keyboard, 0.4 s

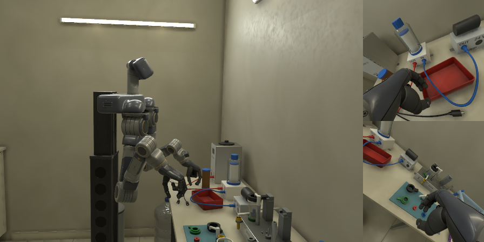R -22 429 1181, 0 100 0, 99 0 13, 23, tips 15 28 124, 24 66 126, 7 66 125, -10 40 66, -21 40 59. L 81 520 1627, 3 99 -16, -91 -4 -42, 24, tips 15 -27 124, 23 -66 125, 6 -66 125, -10 -40 66, -21 -39 59. Base. Camera 622, 0 10 99, 100 -2 0

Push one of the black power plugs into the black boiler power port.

R> x1 L> a50 f26 s46 i2 e10 l2
